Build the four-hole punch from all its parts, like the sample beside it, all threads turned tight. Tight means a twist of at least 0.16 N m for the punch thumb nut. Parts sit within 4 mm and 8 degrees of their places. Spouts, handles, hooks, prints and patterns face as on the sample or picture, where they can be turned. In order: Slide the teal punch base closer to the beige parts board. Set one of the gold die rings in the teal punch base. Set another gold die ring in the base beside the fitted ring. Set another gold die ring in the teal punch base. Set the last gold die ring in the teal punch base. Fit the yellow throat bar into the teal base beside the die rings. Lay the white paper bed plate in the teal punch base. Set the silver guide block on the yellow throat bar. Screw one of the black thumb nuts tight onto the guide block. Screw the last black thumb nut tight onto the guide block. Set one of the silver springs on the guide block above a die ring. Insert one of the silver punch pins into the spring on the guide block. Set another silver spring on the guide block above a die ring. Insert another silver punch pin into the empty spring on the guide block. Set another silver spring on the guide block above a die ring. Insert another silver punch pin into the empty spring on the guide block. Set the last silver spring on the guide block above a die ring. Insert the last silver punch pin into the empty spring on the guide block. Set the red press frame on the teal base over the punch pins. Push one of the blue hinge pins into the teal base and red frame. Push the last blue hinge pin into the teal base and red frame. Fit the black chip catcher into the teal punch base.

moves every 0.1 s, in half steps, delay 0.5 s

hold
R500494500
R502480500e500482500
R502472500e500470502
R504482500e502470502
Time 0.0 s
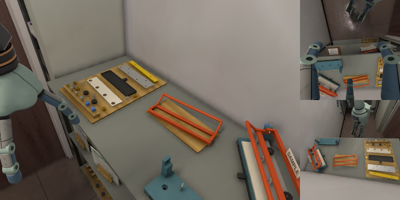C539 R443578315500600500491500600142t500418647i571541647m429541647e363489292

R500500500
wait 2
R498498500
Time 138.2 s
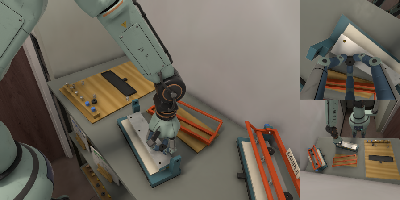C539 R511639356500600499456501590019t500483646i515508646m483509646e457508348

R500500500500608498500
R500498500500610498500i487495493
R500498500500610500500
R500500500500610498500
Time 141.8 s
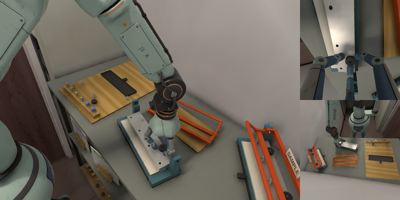C539 R511639357499600499600501499030t500477646i520511646m480512646e457508349

R500500498500390502500
R502500498500388502500
R502500500500388502500
R500500500500392502500
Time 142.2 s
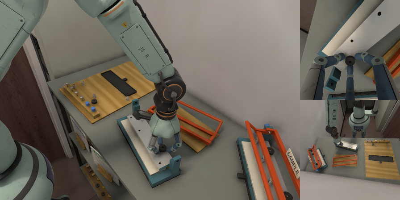C539 R511639357499600499568502573030t500477646i520511646m480512646e457508349

R500500500500390502500
R502500500500390500500
R502500500500390500500t500504500i497498500m503498500
R500500500500392502500
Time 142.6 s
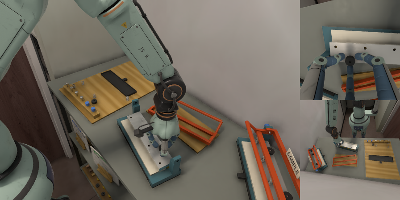C539 R511639356499600499491501600030t500477646i520511646m480512646e457508348

R500500500500396502500t500504500m503498500
R500500500500436500500t500504500i496498500m504498500
R500500500500478500500t500504500m504498500
Rt500499500i500501500m501500500
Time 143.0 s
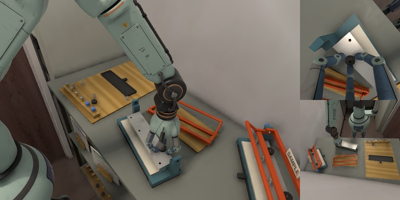C539 R511639356500600499421501561030t500477646i520511646m480512646e457508348

Rt500504498i495497497m505497497
R500500500500508500500t500508496i490494495m510494494
R500500500500546500500t500511495i487492493m514492492
R500500500500588498500m513493493
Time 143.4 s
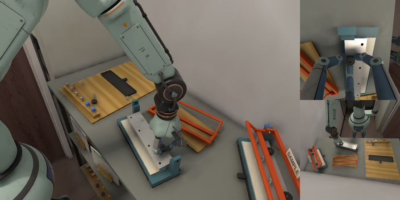C539 R511639356500600499400500506022t500481647i517510646m483510647e457508349

R498500500500608498500i488494494
R498498500500610498500
R498498500500608498500
R498500500500608498500m512492494
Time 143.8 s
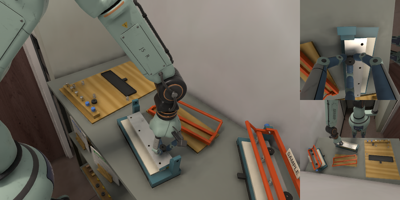C539 R511639356499600499401500512020t500482646i516509646m484509646e457508349

R500500500500608500500
R500498500500610500500
R500498500500612498500
R498500500500610498500
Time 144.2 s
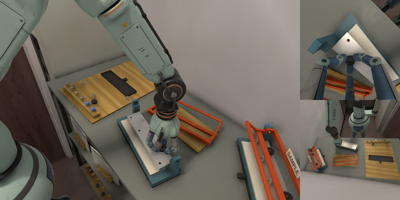C539 R511639356500600499439501580019t500483646i516508646m484509646e457508349

R500500500500608498500
R500498500500608498500
R500498502500610498500
R500500500500610498500
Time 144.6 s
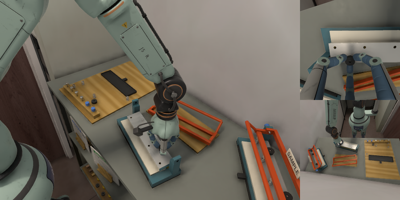C539 R511639356499600498518502598020t500483646i516508646m484509646e457508349

R500500500500610498500
R500498500500610498500
R500498500500610500500i488495494m513492493
R500500500500610498500
